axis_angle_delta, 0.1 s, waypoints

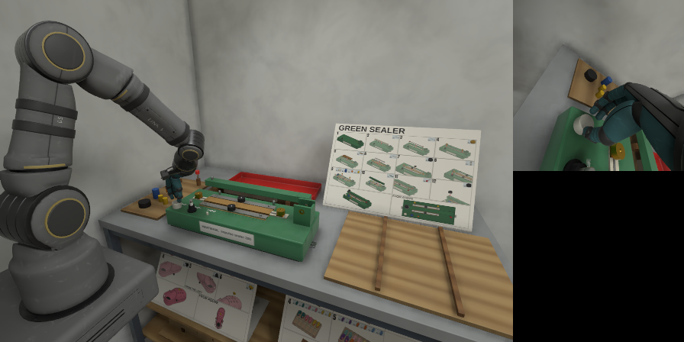R 407 52 94, 2 5 -100, 37 93 5, 20, tips 13 22 104, 20 55 105, 5 56 105. Base. Camera -125 -499 437, 84 43 -34, 44 -90 -3

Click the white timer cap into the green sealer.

position: 0.0 0.0 -0.1; rotation: -0.66 0.22 -0.72 0.4; gripper: 1.2; thumb: 0.0 0.2 0.0; index: 0.0 -0.6 0.0; middle: 0.0 -0.5 0.0
base: 0.0 0.0 0.0
